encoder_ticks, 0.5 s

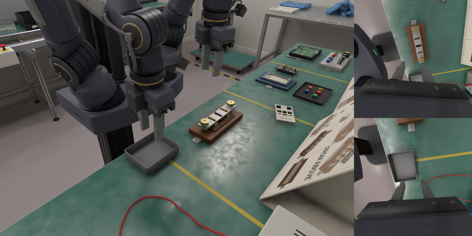R joints -14 17 -9 106 -20 60 109, 419 -215 129, 0 0 -100, 100 -6 0, 42. L joints -22 26 17 93 -24 76 -61, 404 28 200, -1 0 -100, 95 -31 0, 42. Torso joints 496. Base. Camera 741 -479 461, -55 60 -59, 74 68 0
1889,2246,1946,3257,1818,2733,3292,42,1794,2349,2243,3111,1778,2909,1358,42,496,0,0,2048

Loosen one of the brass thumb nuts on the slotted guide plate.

1820,2312,1921,3237,1838,2700,3572,42,1981,2361,2347,3185,1692,2835,639,42,497,0,0,2048
